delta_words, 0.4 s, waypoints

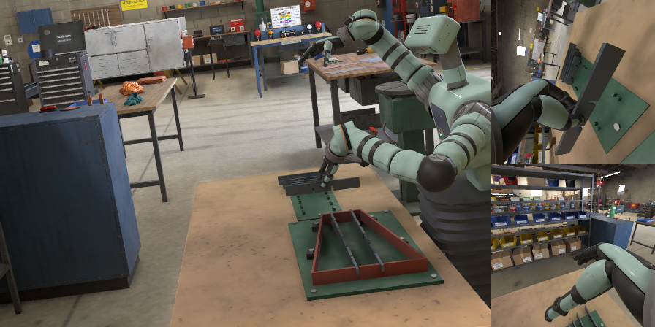R 187 214 1968, -57 67 -48, -71 -10 69, 81, tips 13 -10 103, 18 89 104, 3 90 105. L 160 548 1753, -43 90 5, 2 7 -100, 1, tips 13 -33 104, 17 -47 105, 4 -47 105. Base. Camera 646, -3 25 97, 99 13 0

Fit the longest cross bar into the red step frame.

R right 0 tipaway 0 L right 15 down 1 near 149 tipaway 0 close 1t502485494i499510496m500505498 B500500500
